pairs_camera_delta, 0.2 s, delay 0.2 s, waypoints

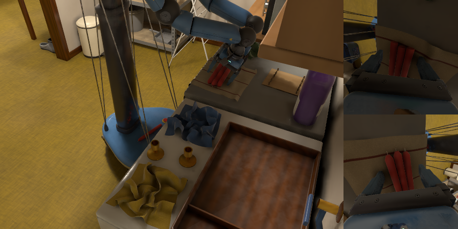R 214 -174 1278, -34 57 75, -82 -57 6, 93. L 267 -246 1358, -34 57 75, 82 57 -6, 93. Base. Camera 1610, 0 -74 -67

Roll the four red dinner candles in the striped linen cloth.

R: position x=+10 y=+7 z=-2 rotation rx=-1.0 ry=+1.4 rz=-1.5 grip=+1 | L: position x=+8 y=+6 z=+0 rotation rx=-0.5 ry=+0.7 rz=-0.7 grip=+1 | base forward=+0 left=+0 turn_left=+0.0
